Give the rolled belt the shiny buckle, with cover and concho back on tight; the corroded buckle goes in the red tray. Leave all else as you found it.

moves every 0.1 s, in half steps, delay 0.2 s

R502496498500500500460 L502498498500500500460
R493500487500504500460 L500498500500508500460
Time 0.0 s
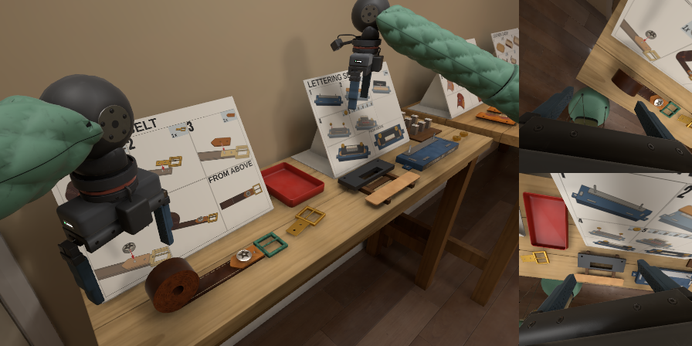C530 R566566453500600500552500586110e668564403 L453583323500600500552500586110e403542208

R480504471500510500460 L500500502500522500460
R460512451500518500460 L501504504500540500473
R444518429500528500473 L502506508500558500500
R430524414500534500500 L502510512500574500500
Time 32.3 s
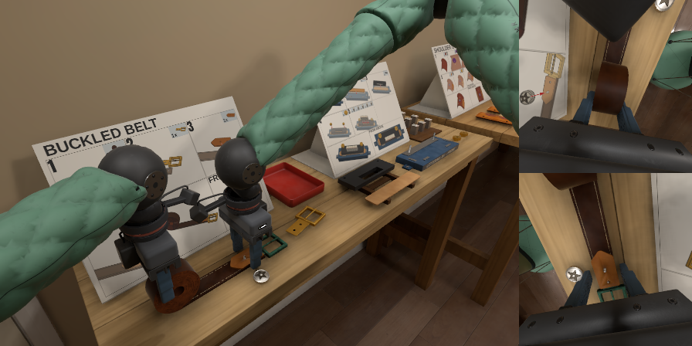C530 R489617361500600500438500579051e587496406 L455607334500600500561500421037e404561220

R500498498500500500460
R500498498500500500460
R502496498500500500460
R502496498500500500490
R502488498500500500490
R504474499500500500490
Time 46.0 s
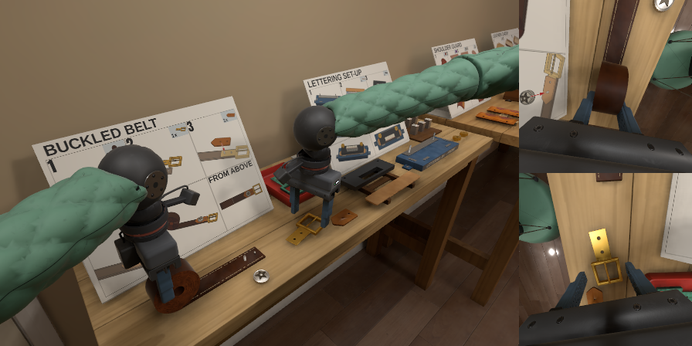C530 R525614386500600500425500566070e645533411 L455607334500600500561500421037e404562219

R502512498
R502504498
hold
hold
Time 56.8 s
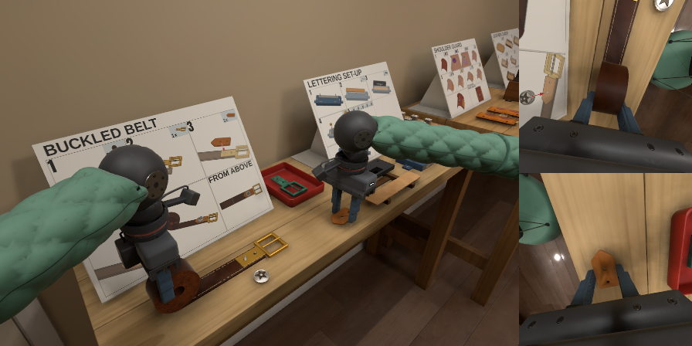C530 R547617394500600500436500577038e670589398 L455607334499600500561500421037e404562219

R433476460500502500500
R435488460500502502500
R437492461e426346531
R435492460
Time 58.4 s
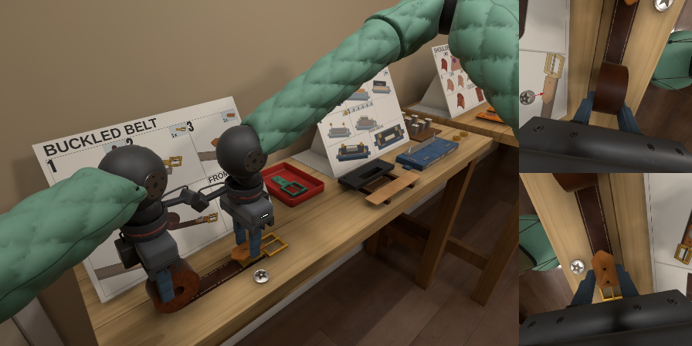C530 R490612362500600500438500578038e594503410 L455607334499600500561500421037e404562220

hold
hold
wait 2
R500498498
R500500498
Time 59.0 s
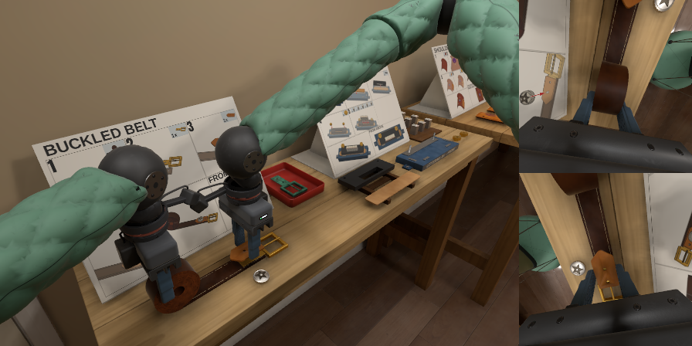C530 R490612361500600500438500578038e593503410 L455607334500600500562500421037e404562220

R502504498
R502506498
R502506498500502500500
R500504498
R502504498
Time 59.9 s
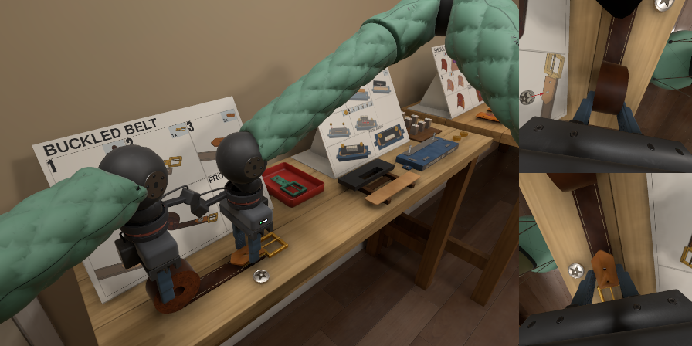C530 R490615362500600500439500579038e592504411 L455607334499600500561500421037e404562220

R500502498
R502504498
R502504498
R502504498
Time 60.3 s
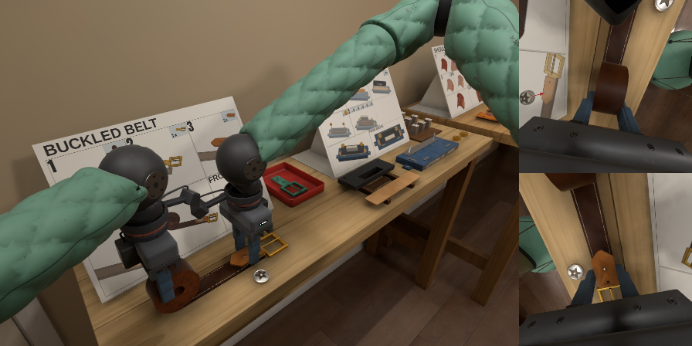C530 R490616362500600500439500579038e592504411 L455607334499600500561500421037e404562220

R502502498
hold
hold
hold
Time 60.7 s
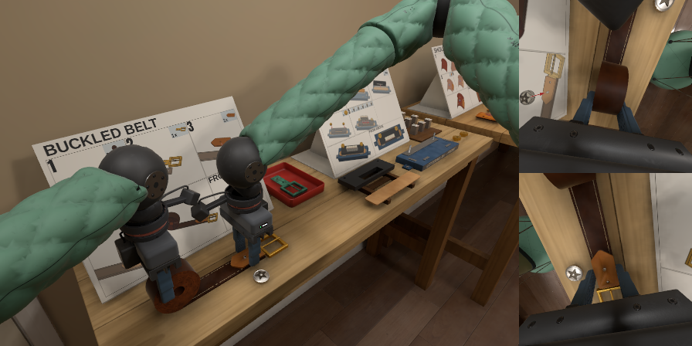C530 R490617362500600500439500579038e591505411 L455607334499600500561500421037e404562220

R499498496502500500513
hold
hold
hold
R502488498500498500500
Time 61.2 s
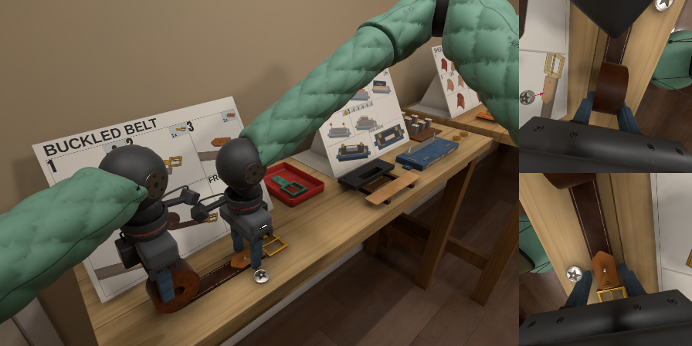C530 R490617361500600500439500579051e590504411 L455607334499600500561500421037e404562220

R504472497500496500500
R505464493500486500500
R508468486500468500500e505506503
R510478480500446500494e501514506
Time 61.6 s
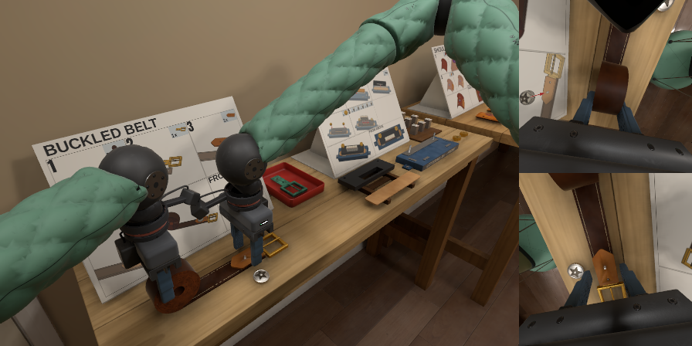C530 R490613361500600500435500576051e593503410 L455607334499600500561500421037e404562220

R515486473500428500500e499516506
R518492468500416500500e497516507
R520496468500410500500e495516507
R518498468500414500500e493516507
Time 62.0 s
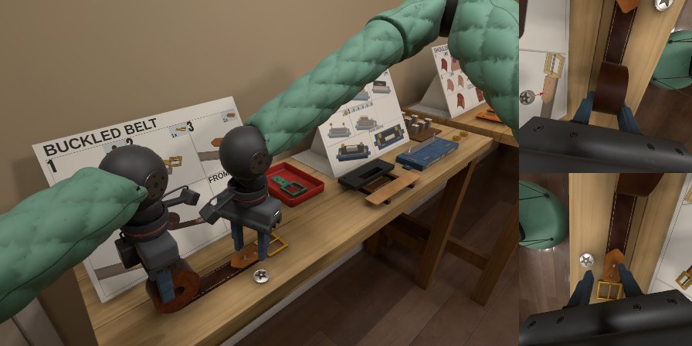C530 R492611357500600500411500545045e595505411 L455607334499600500561500421037e404562220

R517496470500418500500e493514505
R515496475500432500500e493512503
R511496482500452500500e493510503
R508498488500472500500e493510503
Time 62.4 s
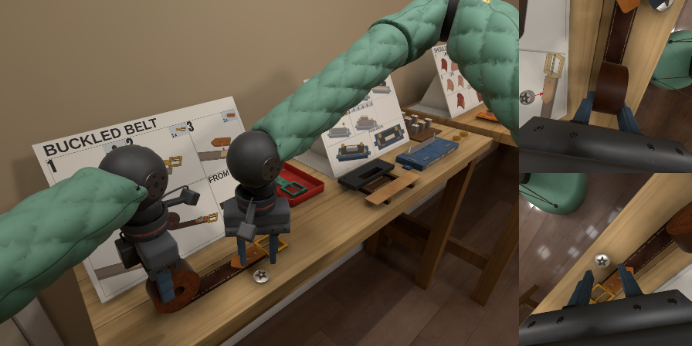C530 R496610351500600500402500481045e595507412 L455607334499600500561500421037e404562220

hold
R501498496
R499496496500500500500
hold
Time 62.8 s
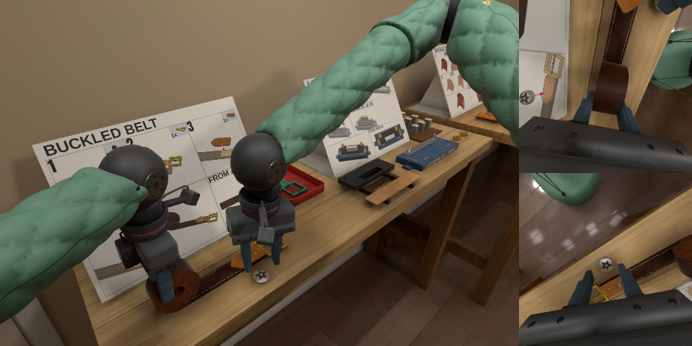C530 R497611350500600500405500469045e596508412 L455607334499600500561500421037e404562220

hold
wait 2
R500516498
R500534498
R500538498
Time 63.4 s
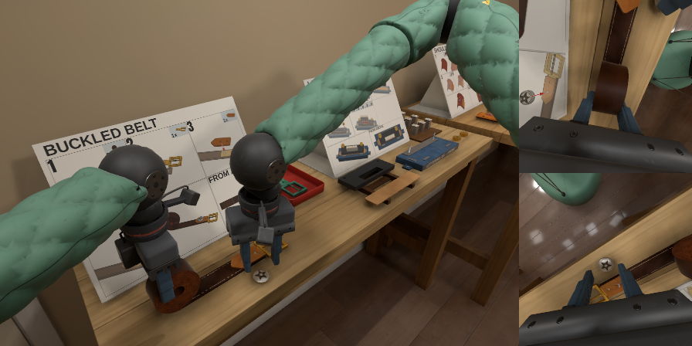C530 R497611350500600500405500469045e595508412 L455607334499600500561500421037e404562220

R500526498
R502514498
R502506498
hold
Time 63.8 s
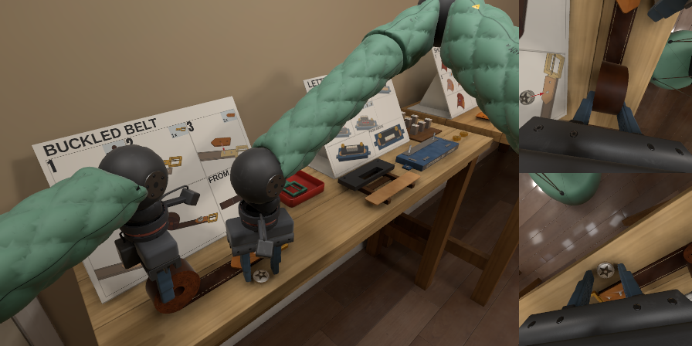C530 R497617350500600500405500469045e592509413 L455607334499600500561500421037e404562220

hold
R500496498500500500460
R500496498500500500460
R500496498500500500460
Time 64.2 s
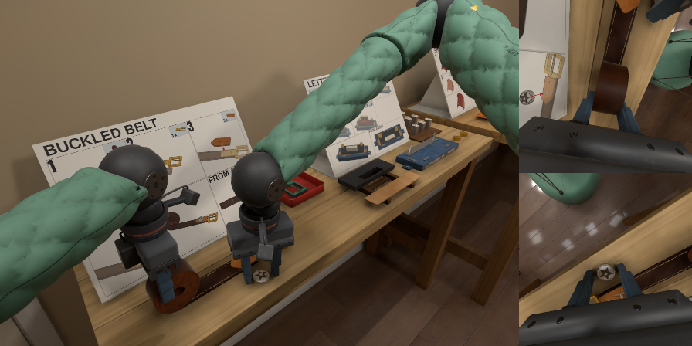C530 R497619350500600500405500469045e592510413 L455607334499600500561500421037e404562220

hold
hold
hold
R502480498502498500500
R500466498502494500500
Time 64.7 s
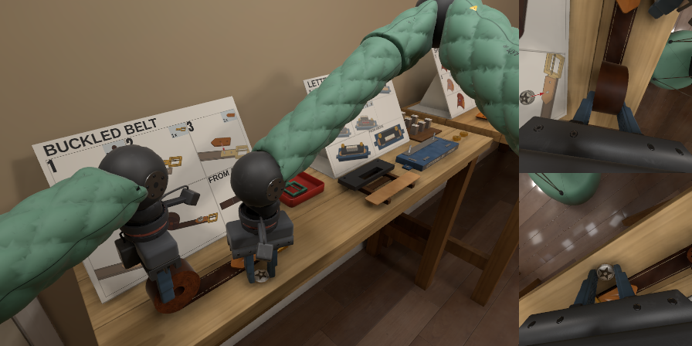C530 R497619350500600500405500469031e592510413 L455607334499600500561500421037e404562220

R496462503500480500500e506502501
R493470507500466500500e505508503
R491480514500450500500e501512504
R485486517500436500500e495514505
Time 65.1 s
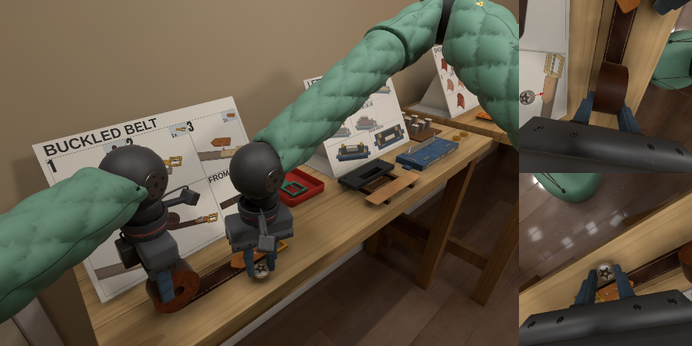C530 R496614350500600500407500463031e594508413 L455607334499600500561500421037e404562220

R483490520500426500500e493518507
R483494520500422500500e493518507
R481496520500418502500e491518506
R482498522500420502500e491518506
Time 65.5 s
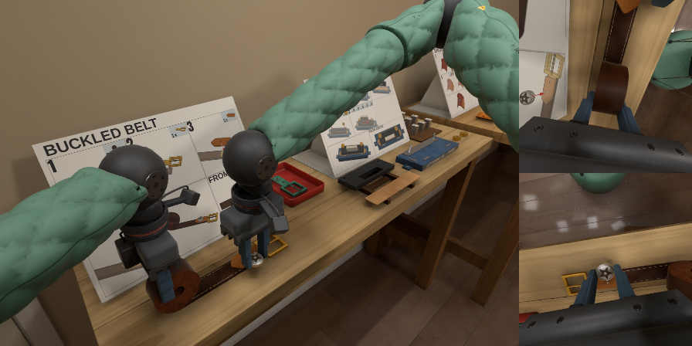C530 R493611354500600500436500423031e595511414 L455607334499600500561500421037e404562220

R485498519502426500500e487518507
R487500517502434500500
R490502512500450500500
R493504507500468502500e485496497
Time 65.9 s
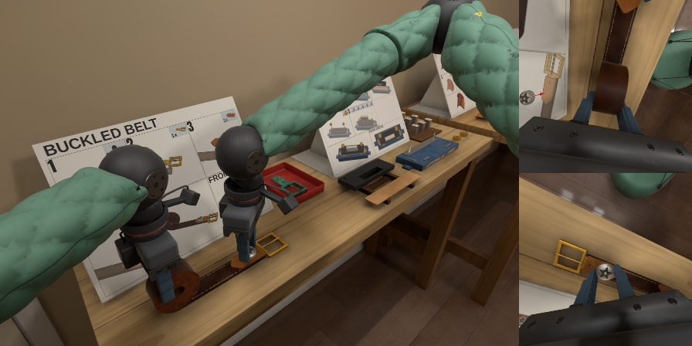C530 R490611359500600500486500401031e594514415 L455607334499600500561500421037e404562220

R496504503500482502500e487492496
hold
hold
R502496498
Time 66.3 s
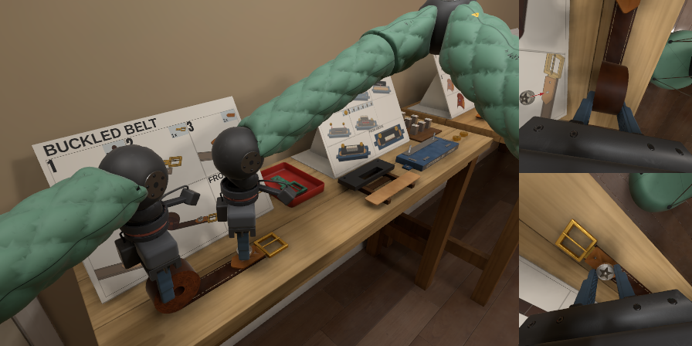C530 R488612361499600500506500400031e594513414 L455607334499600500561500421037e404562220

hold
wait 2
R501498496
R501502496
R502506498
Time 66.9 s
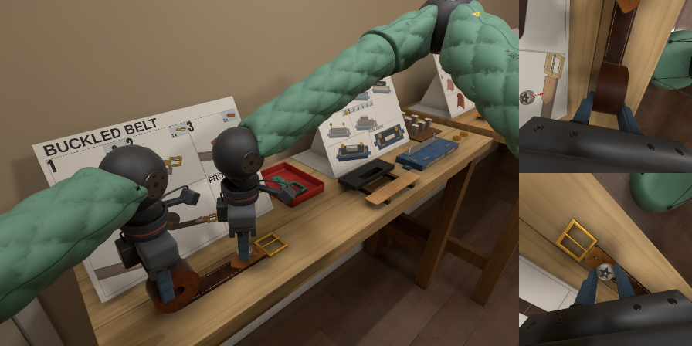C530 R488612361499600500507500400031e594513414 L455607334499600500561500421037e404562220

R502508498
R502506498
hold
R500500498
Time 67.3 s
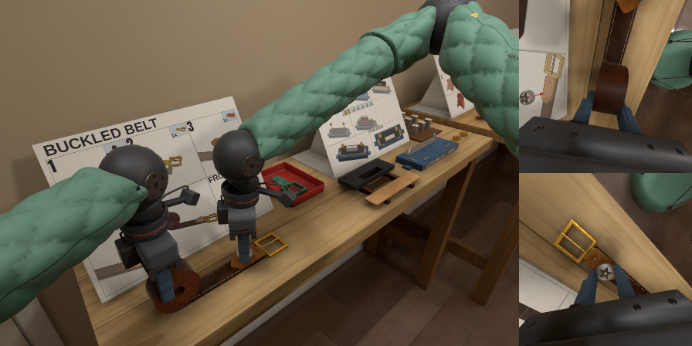C530 R488614361499600500507500400031e593513415 L455607334499600500561500421037e404562220

hold
R502500498
hold
hold
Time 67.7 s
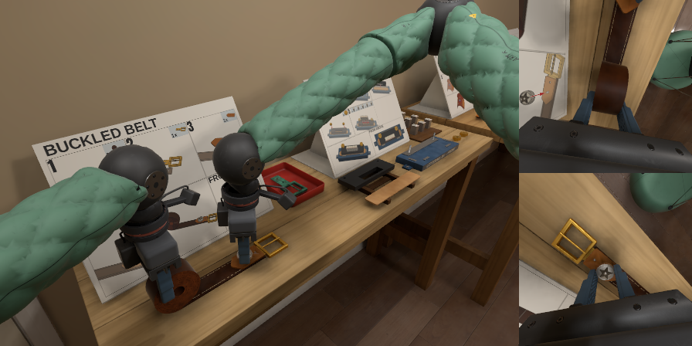C530 R488615361499600500507500400031e593514415 L455607334499600500561500421037e404562220

R500498498
hold
R501498496
hold
hold
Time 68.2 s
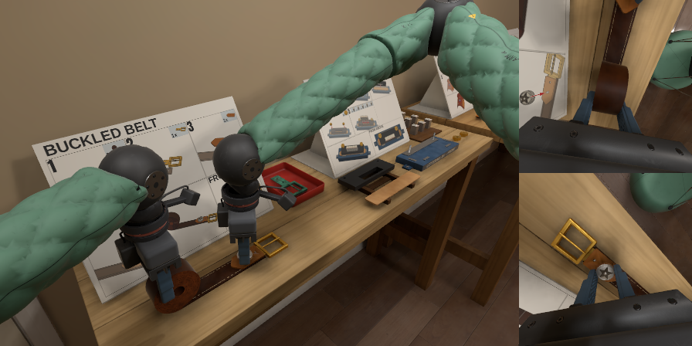C530 R488615361499600500507500400031e593514415 L455607334499600500562500421037e404562220

hold
R500498498500528500500
R500500498500560500500
R502498498500586500500e485494497
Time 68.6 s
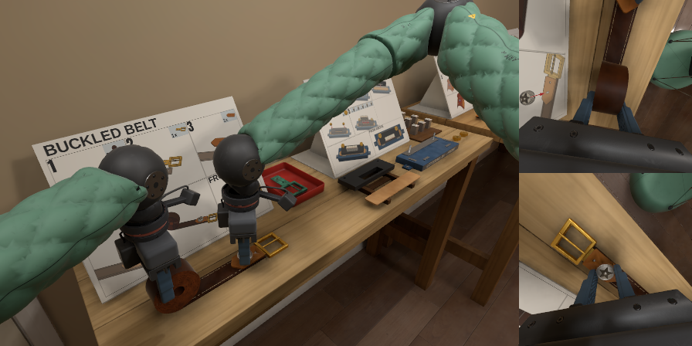C530 R488615360499600500506500400031e593514415 L455607334499600500561500421037e404562220

R502498498500602500500
R502498498500608498500
R502498498500610498500e485490495
R502498498500606500500
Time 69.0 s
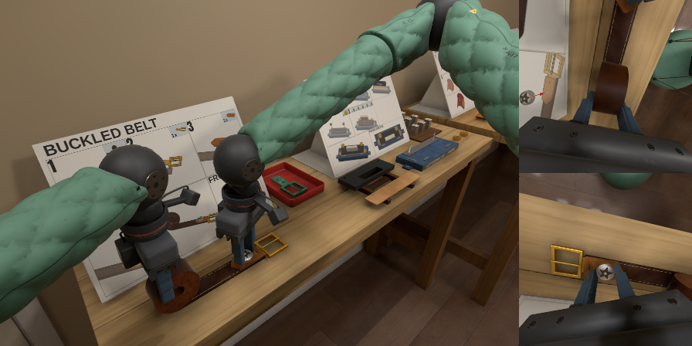C530 R488616361499600500445500417031e592511414 L455607334499600500561500421037e404561220

R502498498500608500500
R502498498500608500500e482486493
R502498498500610500500
R502498498500608500500
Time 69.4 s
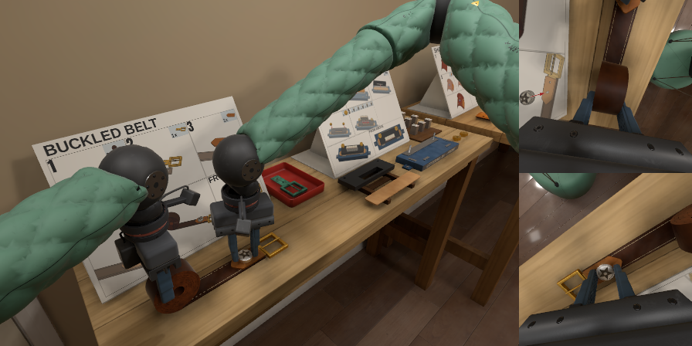C530 R489616361500600500401500488031e591507412 L455607334499600500561500421037e404562220

R502498498500610500500e482484491
R502498498500608500500
R502498498500610500500
R502498498500608500500e480484490
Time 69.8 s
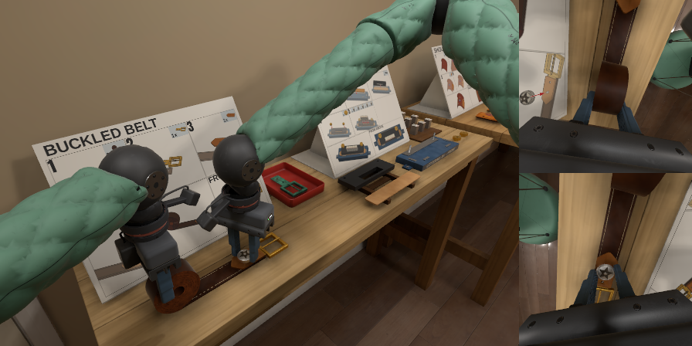C530 R489616361500600500421500561031e590502410 L455607334499600500561500421037e404561220

R499498496500610500500
R499498496500608500500
R499498496500610500500
R500498498500608500500e477480486
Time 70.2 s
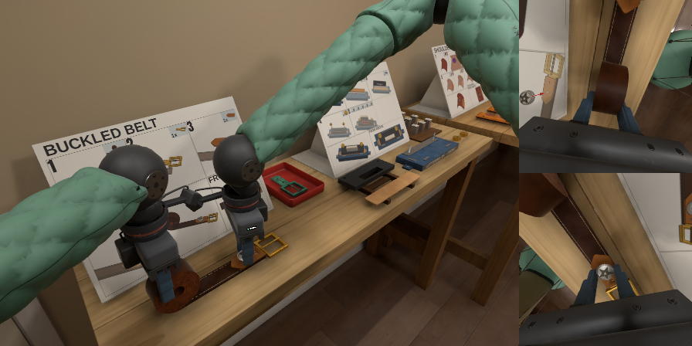C530 R489616360500600500486500599031e588497407 L455607334499600500561500421037e404561220

R500498498500610500500
R500498498500608500500
R499498496500610500500
R499498496500608500500
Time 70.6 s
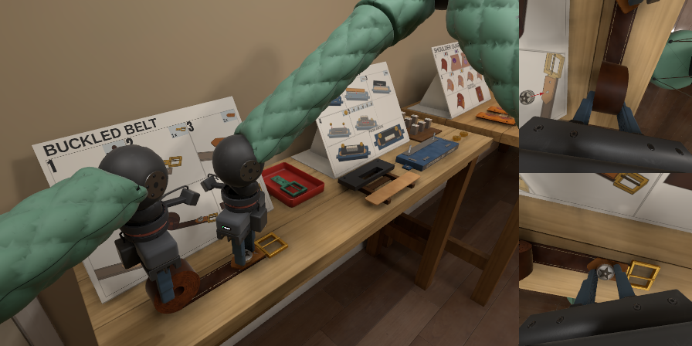C530 R489616360500600500552500585031e586492404 L455607334499600500561500421037e404562220

R500498498500610500500
R500498498500610500500
R500498498500606502500e473474477
R502498498500586500500e488506502
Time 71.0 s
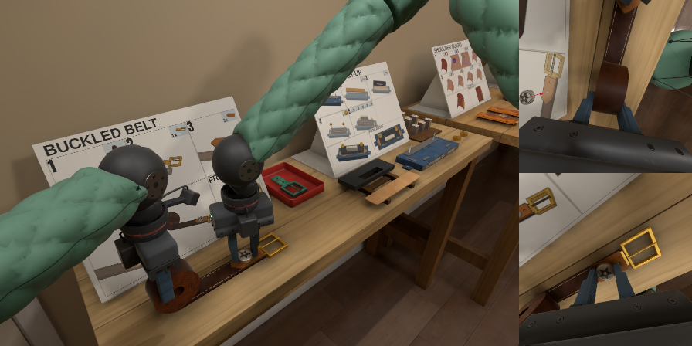C530 R488616360500600500597500525031e582484398 L455607334499600500562500421037e404562220

R502498498500560500500e503536526
R502498500500532500500e503536526
hold
hold
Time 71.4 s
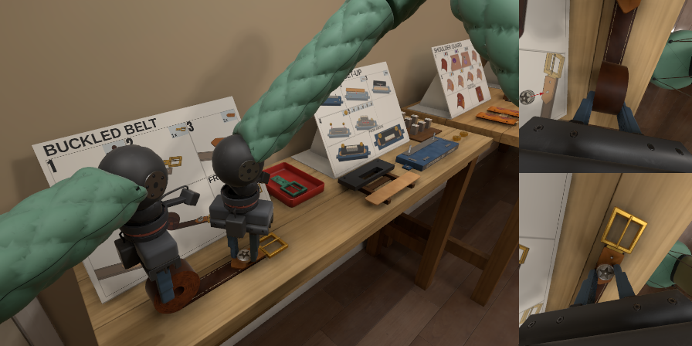C530 R488616360500600499595500470031e582484398 L455607334499600500561500421037e404561220

R499498496
R502496498500500500500
R502496498
hold
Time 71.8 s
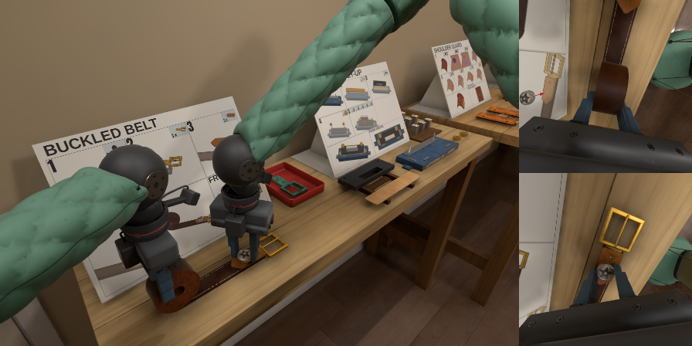C530 R488616360500600499595500469031e582484398 L455607334499600500561500421037e404562220

hold
R500498498502496500510e492516512
R500498498502488500500e498536523
R502498498500462500500e509552535
R502498498500432500500
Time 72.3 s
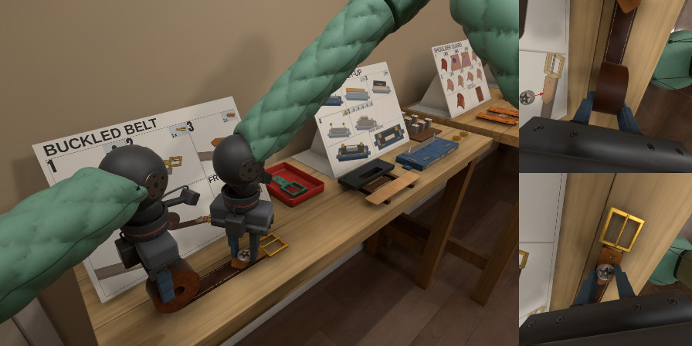C530 R488616360500600499595500470031e583485399 L455607334499600500562500421037e404562220

R502498498500408500500
R499496496500392500500e503542524
R499496496500384500500
R502498498500386500500
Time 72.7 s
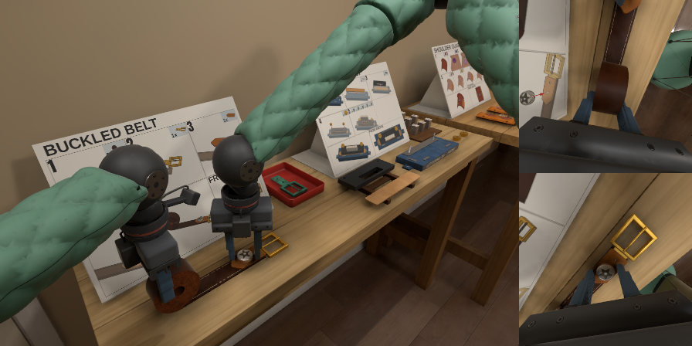C530 R489616360500600500598500522041e587494405 L455607334499600500561500421037e404562220

R502496498500386502500
R502498498500392502500e494520509
R500496498500388500500
R500496498502384500500
